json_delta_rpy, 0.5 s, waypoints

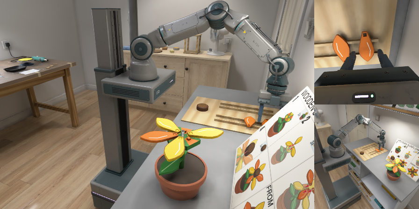R 680 -87 45, 0 -11 -99, 100 0 0, 59. Base. Camera 554 -963 460, -36 84 -41, 92 40 0

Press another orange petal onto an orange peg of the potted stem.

{"arm": {"position": {"x": -0.4, "y": -1.4, "z": -13.5}, "rotation": {"roll": 0.0, "pitch": 0.0, "yaw": -0.3}, "grip": 0.29}}
